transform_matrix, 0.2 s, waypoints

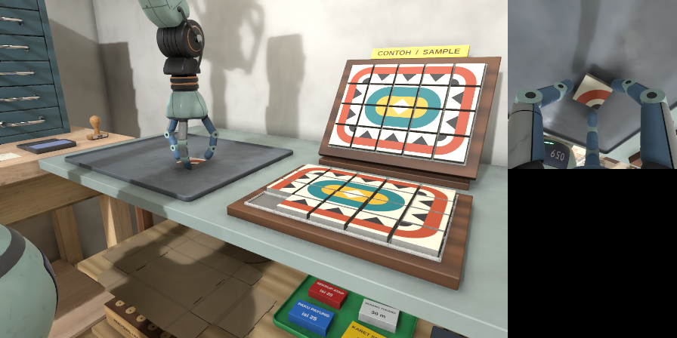R 432 42 29, 0 0 -100, 4 -100 0, 65, tips 0 -40 147, 35 20 146, -35 20 146. Base. Camera -68 -480 229, 78 54 -31, 56 -83 -1
matrix: 0.999 0.044 0.003 0.432 0.044 -0.999 -0.001 0.042 0.003 0.001 -1.000 0.029; gripper: 0.065; thumb: 0.000 -0.040 0.147; index: 0.035 0.020 0.146; middle: -0.035 0.020 0.146
base: 0.000 0.000 0.000

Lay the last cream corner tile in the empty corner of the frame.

matrix: 0.999 0.037 0.007 0.432 0.037 -0.999 0.003 0.042 0.007 -0.002 -1.000 0.020; gripper: 0.046; thumb: 0.000 -0.028 0.147; index: 0.025 0.014 0.146; middle: -0.025 0.014 0.146
base: 0.000 0.000 0.001
